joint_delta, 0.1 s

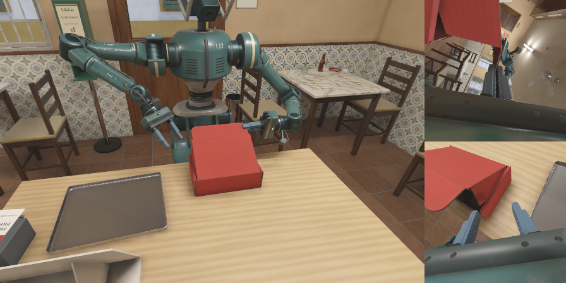R joints 124 65 -146 132 48 -23 50, 426 -180 1012, 52 48 -71, 65 -76 -3, 58. L joints 17 45 -28 102 135 -61 19, 406 105 1027, 1 -100 -1, 24 0 97, 2. Torso joints 456. Base. Camera 1172 -192 1474, -83 18 -54, 20 98 1

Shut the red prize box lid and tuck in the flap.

R554457490467758482296500 L491489511496487492439498 B500500500
